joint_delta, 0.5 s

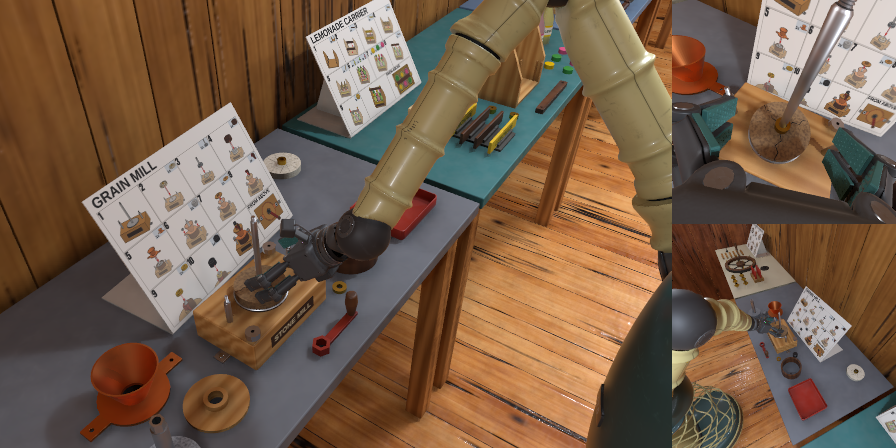R joints 144 15 28 123 -127 -43 126, 770 -103 140, 76 -7 -64, -9 -100 0, 112. Torso joints 557. Base. Camera 398 615 903, 25 -73 -63, -95 -33 0

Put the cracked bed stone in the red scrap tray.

R444501494455462502506500 B500500500
